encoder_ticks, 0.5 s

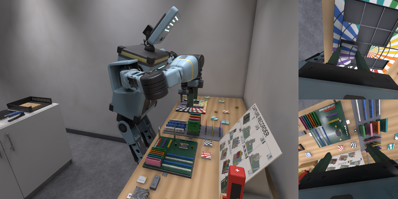R joints 112 45 -81 120 -81 99 -104, 396 -182 278, -1 0 -100, 0 100 0, 110. L joints 52 97 -76 140 59 -60 -37, 216 397 47, 0 0 -100, 100 1 0, 46. Torso joints 471. Base. Camera 547 -1048 602, -41 85 -34, 91 41 -6
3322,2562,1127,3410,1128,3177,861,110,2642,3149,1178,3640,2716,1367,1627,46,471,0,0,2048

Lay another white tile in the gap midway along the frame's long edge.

3322,2561,1127,3410,1128,3177,861,110,2634,3158,1167,3636,2707,1386,1652,37,471,0,0,2048
